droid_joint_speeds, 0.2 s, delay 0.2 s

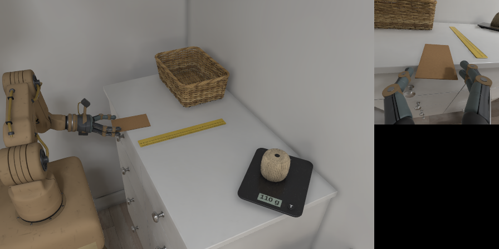R joints -81 61 100 121 -90 90, 323 280 10, 96 -13 -26, -11 -99 11, 85, tips 0 -50 122, 10 49 124, -10 49 123. Torso joints 413. Camera 168 -638 691, 34 72 -61, 90 -43 0

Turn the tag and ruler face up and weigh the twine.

[0.00, 0.00, 0.00, 0.00, 0.00, 0.00, 0.24, 0.000, 0.021, 0.006, 0.000, 0.013, 0.000, 0.000, -0.022, 0.005, 0.000]
